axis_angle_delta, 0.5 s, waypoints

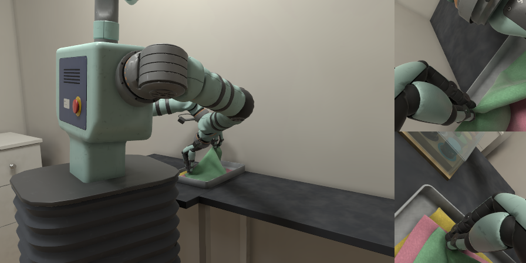R 398 184 36, 0 0 -100, -20 98 0, 0, tips 12 37 105, 18 41 105, 4 41 106. L 524 188 110, 20 5 -98, -32 95 -2, 0, tips 11 -34 105, 19 -40 105, 4 -42 105. Base. Camera -342 -931 429, 56 81 -18, 82 -57 -2

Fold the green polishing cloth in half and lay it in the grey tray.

right position: -0.1 -0.3 1.2; rotation: -0.11 0.13 0.99 0.5; thumb: 0.2 2.0 -0.8; index: -0.2 -1.3 -0.6; middle: 0.0 -0.8 -0.4
left thumb: 0.3 -2.2 -0.9; index: -0.3 1.2 -0.6; middle: 0.0 0.6 -0.3
